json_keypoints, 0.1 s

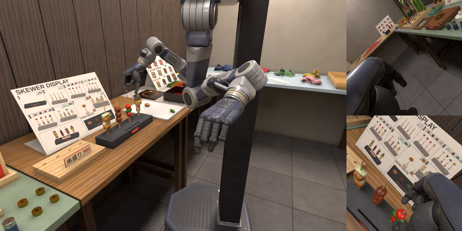R 404 40 214, 0 18 -98, 100 2 0, 19, tips 15 23 124, 15 71 126, 6 44 74, -10 40 65, -21 39 59. L 39 499 212, 20 28 -94, -54 -77 -34, 25, tips 15 -19 124, 15 -75 126, 6 -44 74, -10 -41 66, -21 -39 59. Base. Camera 40 967 497, 16 -91 -39, -99 -17 -1
{"right": {"points": [404.1, 18.3, 331.7, 384.6, 39.4, 213.6, 423.5, 40.0, 213.7], "thumb": [14.7, 23.2, 124.5], "index": [15.1, 70.6, 125.7], "middle": [6.2, 43.6, 74.0], "ring": [-9.9, 39.7, 65.4], "little": [-21.1, 38.8, 59.4]}, "left": {"points": [15.6, 465.3, 324.7, 26.9, 481.7, 204.2, 51.3, 516.8, 219.9], "thumb": [15.0, -18.7, 124.2], "index": [15.1, -74.8, 125.6], "middle": [6.2, -43.6, 73.9], "ring": [-9.7, -40.6, 65.7], "little": [-21.0, -38.8, 59.3]}, "base": [0.0, 0.0, 0.000]}

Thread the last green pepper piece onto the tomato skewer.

{"right": {"points": [378.8, -24.8, 319.3, 357.3, -6.0, 201.2, 395.6, -1.5, 201.2], "thumb": [14.8, 23.0, 124.5], "index": [15.0, 70.2, 125.6], "middle": [6.3, 43.5, 73.6], "ring": [-9.9, 39.7, 65.5], "little": [-20.7, 38.6, 58.8]}, "left": {"points": [15.7, 465.4, 324.6, 26.8, 481.8, 204.0, 51.5, 517.1, 219.8], "index": [15.1, -75.0, 125.6], "middle": [6.2, -43.7, 74.1], "ring": [-9.8, -40.6, 65.8], "little": [-20.7, -38.8, 59.3]}, "base": [-0.1, 0.0, 0.000]}
